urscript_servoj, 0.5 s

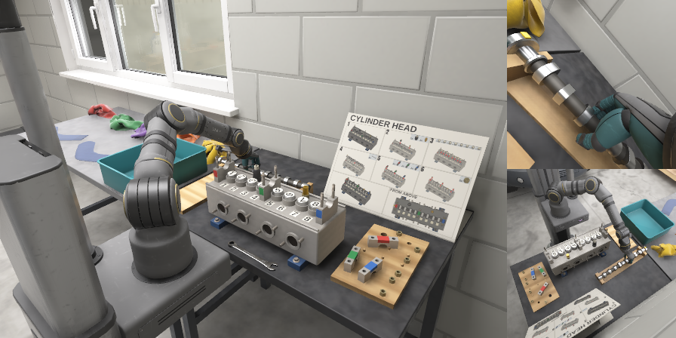R joints -50 63 -39 73 42 21 0, 616 235 811, 0 0 -100, 100 7 0, 20, tips 13 21 105, 20 55 106, 6 52 106. Torso joints 523. Base. Camera -276 -609 1433, 66 61 -44, 66 -75 -5
servoj([-0.8645, 1.0966, -0.6888, 1.2734, 0.7294, 0.3745, 0.0007])
rq_move(192)
set_thumb([0.013, 0.021, 0.105])
set_index([0.020, 0.055, 0.106])
set_middle([0.006, 0.052, 0.106])
set_torso([0.523])
set_base([0.000, 0.000, 0.0000])

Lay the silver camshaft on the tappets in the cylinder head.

servoj([-0.8652, 1.0970, -0.6890, 1.2714, 0.7289, 0.3758, 0.0009])
rq_move(222)
set_thumb([0.013, 0.031, 0.104])
set_index([0.020, 0.055, 0.105])
set_middle([0.006, 0.051, 0.106])
set_base([0.000, 0.000, 0.0002])
